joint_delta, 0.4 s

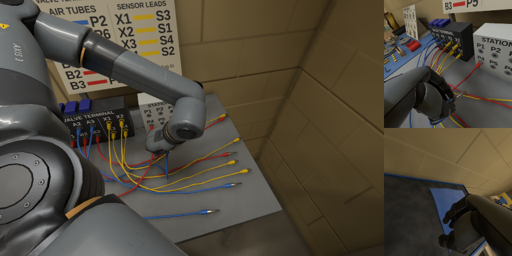R joints 101 128 -94 130 -108 103 -76, 347 -452 276, -1 1 -100, 3 -100 -1, 23, tips 17 27 123, 25 66 124, 6 66 125, -13 40 67. L joints 98 90 -115 132 -104 90 4, 356 311 128, 27 0 -96, 48 -87 14, 8, tips 17 -36 123, 25 -60 124, 6 -60 124, -14 -43 56. Torso joints 717. Base. Head 35 48. Camera 114 45 610, 55 38 -74, 57 -82 0

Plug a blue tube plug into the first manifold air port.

R500499500500500500501499t500500500i500500500m500501500r500500500 L466521494366588524452492t503481493i499510497m500509496r500500500 B500500500 E500500
